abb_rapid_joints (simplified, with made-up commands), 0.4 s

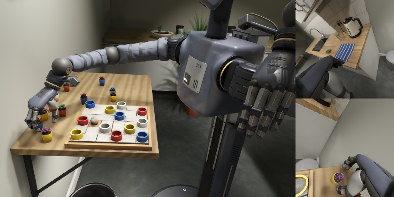R joints 74 33 -74 80 66 -59 17, 662 -113 937, 0 0 -100, 86 52 0, 54, tips 15 12 124, 24 81 126, 6 81 125, -10 40 66, -21 39 60. L joints 96 108 -31 141 107 -114 61, 230 399 1191, 0 0 -100, -87 -50 0, 96, tips 15 12 123, 21 -106 124, 4 -106 125, -13 -107 122, -28 -104 102. Torso joints 680. Camera 591 691 1410, -35 -83 -43, -93 36 6
T_ROB_R: MoveAbsJ [74.4,32.5,-73.7,80.4,66.0,-59.4,16.6], v10, fine, tool0;
T_ROB_R: g_MoveTo 53.6;
T_ROB_R: Set_thumb [15.1,12.2,124.3];
T_ROB_R: Set_index [24.2,80.7,125.5];
T_ROB_R: Set_middle [6.0,80.9,125.2];
T_ROB_R: Set_ring [-9.7,40.3,65.7];
T_ROB_R: Set_little [-21.2,39.5,59.6];
T_ROB_L: MoveAbsJ [96.0,107.9,-31.4,140.8,106.7,-114.2,60.9], v10, fine, tool0;
T_ROB_L: g_MoveTo 96.0;
T_ROB_L: Set_thumb [15.1,12.0,123.1];
T_ROB_L: Set_index [21.1,-105.7,124.2];
T_ROB_L: Set_middle [4.0,-106.2,125.3];
T_ROB_L: Set_ring [-12.5,-106.9,121.5];
T_ROB_L: Set_little [-28.1,-104.4,102.2];
Set_torso [680.4];

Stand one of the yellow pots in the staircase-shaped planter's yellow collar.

T_ROB_R: MoveAbsJ [72.5,32.1,-74.1,79.6,64.4,-57.5,16.7], v60, fine, tool0;
T_ROB_R: g_MoveTo 43.4;
T_ROB_R: Set_thumb [15.0,17.2,124.3];
T_ROB_R: Set_index [24.2,75.7,125.5];
T_ROB_R: Set_middle [6.0,75.9,125.2];
T_ROB_R: Set_little [-21.0,39.7,59.3];
T_ROB_L: MoveAbsJ [96.0,107.9,-31.3,140.8,106.7,-114.2,60.9], v10, fine, tool0;
